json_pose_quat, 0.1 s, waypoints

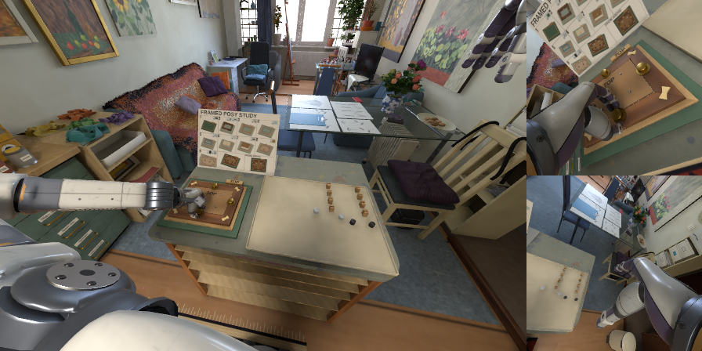R 590 -161 543, 0 0 -100, 100 0 0, 96, tips 15 -12 123, 21 106 124, 4 106 125, -13 107 122, -28 104 102. L 397 430 59, 0 -1 -100, -96 -28 0, 28, tips 14 -25 124, 23 -69 125, 6 -68 125, -10 -40 66, -22 -40 59. Base. Head 25 41. Camera 126 35 599, 68 32 -66, 42 -91 0
{"right": {"position": [0.590, -0.161, 0.543], "rotation": [0.000, -0.707, -0.707, 0.000], "gripper": 0.096, "thumb": [0.015, -0.012, 0.123], "index": [0.021, 0.106, 0.124], "middle": [0.004, 0.106, 0.125], "ring": [-0.013, 0.107, 0.122], "little": [-0.028, 0.104, 0.102]}, "left": {"position": [0.397, 0.430, 0.059], "rotation": [0.003, 0.801, -0.598, 0.001], "gripper": 0.028, "thumb": [0.014, -0.025, 0.124], "index": [0.023, -0.069, 0.125], "middle": [0.006, -0.068, 0.125], "ring": [-0.010, -0.040, 0.066], "little": [-0.022, -0.040, 0.059]}, "base": [0.000, 0.000, 0.000], "head": [0.433, 0.720]}

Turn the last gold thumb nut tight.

{"right": {"position": [0.590, -0.160, 0.543]}, "left": {"position": [0.399, 0.431, 0.059], "rotation": [0.001, 0.924, -0.383, -0.002], "thumb": [0.015, -0.025, 0.124], "index": [0.024, -0.068, 0.125], "middle": [0.006, -0.069, 0.125], "ring": [-0.010, -0.041, 0.065]}, "head": [0.430, 0.718]}
